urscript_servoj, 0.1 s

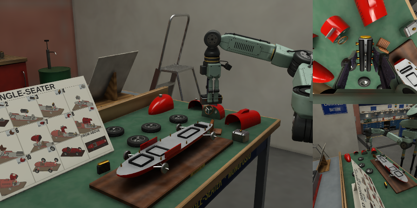R joints 75 108 -74 95 110 -103 -22, 675 -206 135, 0 0 -100, -73 69 0, 42. Torso joints 606. Base. Camera 45 1001 508, 58 -76 -29, -80 -60 -1
servoj([1.3139, 1.8879, -1.2947, 1.6574, 1.9156, -1.8043, -0.3863])
rq_move(165)
set_torso([0.606])
set_base([0.000, 0.000, 0.0000])

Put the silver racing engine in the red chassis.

servoj([1.2837, 1.8834, -1.2601, 1.7728, 1.9444, -1.7963, -0.3822])
rq_move(188)
set_torso([0.607])
set_base([0.000, 0.000, -0.0001])
